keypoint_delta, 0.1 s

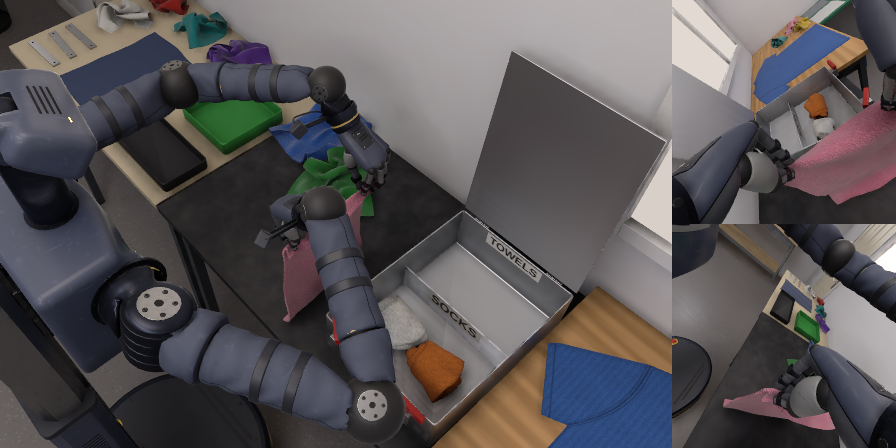R -100 965 706, 1 100 1, -55 0 83, 1, tips 13 36 125, 20 52 126, 3 52 126, -13 47 122, -28 49 109. L 42 965 840, 0 100 0, -76 0 65, 0, tips 15 -37 125, 21 -53 126, 5 -52 126, -12 -47 122, -28 -49 109. Base. Camera 2062, -1 79 61, 100 1 0

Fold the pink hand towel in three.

R509467486496501502501501494t506536483i499480491m501490495r500500500l500500500 L511467482503501497496501503t504466483i499521491m500510494r500499500l500500500 B500500500
